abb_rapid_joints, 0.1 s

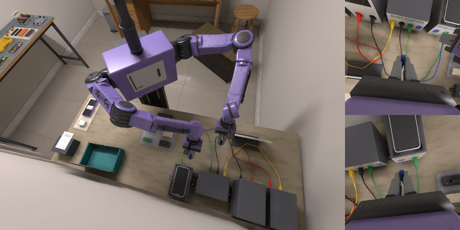R joints 106 -12 50 72 75 80 98, 543 36 952, 32 -27 -91, -65 -76 0, 12. L joints 112 56 55 106 81 53 -8, 557 213 1003, 32 -28 -91, -65 -76 0, 12. Torso joints 834. Base. Camera 712 -53 1851, -45 10 -89, 42 90 -10
T_ROB_R: MoveAbsJ [106.3,-11.6,50.0,72.2,75.1,79.8,97.6], vmax, fine, tool0;
T_ROB_R: g_MoveTo 11.8;
T_ROB_L: MoveAbsJ [111.6,56.2,54.7,106.0,80.7,53.1,-8.0], vmax, fine, tool0;
T_ROB_L: g_MoveTo 11.8;
Set_torso [833.7];
Set_base [0.0,0.0,0.0];

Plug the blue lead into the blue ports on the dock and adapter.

T_ROB_R: MoveAbsJ [102.1,-11.2,48.0,69.2,73.6,76.8,97.2], vmax, fine, tool0;
T_ROB_R: g_MoveTo 0.0;
T_ROB_L: g_MoveTo 0.0;
